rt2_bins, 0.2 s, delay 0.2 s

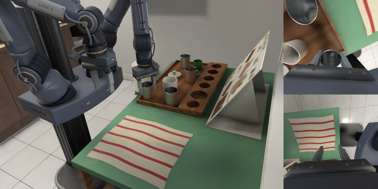R 381 -148 219, 0 0 -100, -100 -8 0, 49. L 357 133 57, 0 0 -100, -50 -86 0, 56. Base. Camera 889 -600 571, -53 68 -51, 82 56 -10

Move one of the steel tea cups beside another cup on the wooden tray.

0 128 128 128 128 128 128 140 128 128 142 128 127 128 148 128 128 128
